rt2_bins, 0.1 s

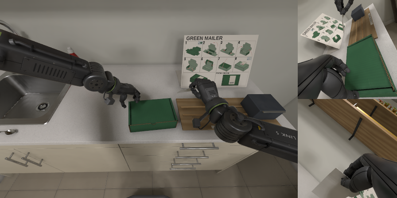R 494 -174 1114, 77 15 -62, 61 14 78, 0, tips 13 35 104, 18 44 105, 3 45 105, -10 42 102, -23 41 92. L 480 78 1037, 0 0 -100, -56 83 0, 44, tips 12 -11 104, 18 -68 105, 3 -67 105, -10 -68 102, -23 -70 92. Base. Head 0 48. Camera 132 -1 1448, 67 0 -74, 0 -100 0

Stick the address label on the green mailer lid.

0 124 149 123 130 119 125 255 128 128 128 128 128 128 128 128 128 128 128 128 128 128 128 128 128 128 128 128 128 117 128 128 128 128 128 128 128 128 128 128 128 128 128 128 128 128 128 128 128 128
